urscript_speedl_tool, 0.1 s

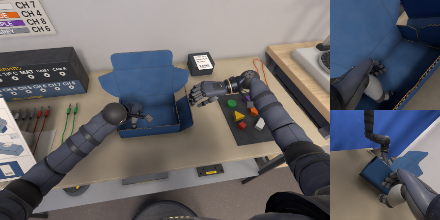R 135 545 430, -50 86 3, -86 -49 -14, 26, tips 15 26 125, 21 67 125, 4 67 125, -13 68 122, -28 70 109. L -122 599 383, 0 100 1, -16 1 -99, 60, tips 14 -10 124, 21 -85 126, 4 -86 125, -13 -87 122, -28 -89 109. Camera 616, 0 81 59, 100 0 0

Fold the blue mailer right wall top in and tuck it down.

speedl(in_tool([0.001, 0.012, 0.009, -0.05, 0.02, 0.02]), a=5) # right
rq_move(186) # right
set_thumb([0.000, 0.000, 0.000]) # right
set_index([0.000, 0.000, 0.000]) # right
set_middle([0.000, 0.000, 0.000]) # right
set_ring([0.000, 0.000, 0.000]) # right
set_little([0.000, 0.000, 0.000]) # right
speedl(in_tool([0.000, 0.000, 0.000, 0.00, 0.00, 0.00]), a=5) # left
rq_move(89) # left
set_thumb([0.000, 0.000, 0.000]) # left
set_index([0.000, 0.000, 0.000]) # left
set_middle([0.000, 0.000, 0.000]) # left
set_ring([0.000, 0.000, 0.000]) # left
set_little([0.000, 0.000, 0.000]) # left
